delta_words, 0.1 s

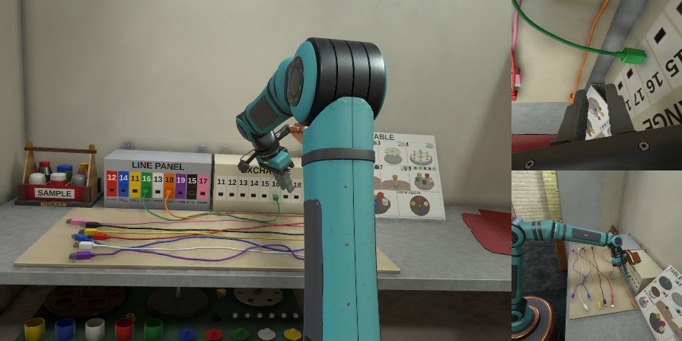R 108 279 1226, 46 82 33, -55 -3 84, 22. Camera 381, 1 19 98, 100 -6 0

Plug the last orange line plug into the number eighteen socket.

R right 65 down 10 away 9 cw 11
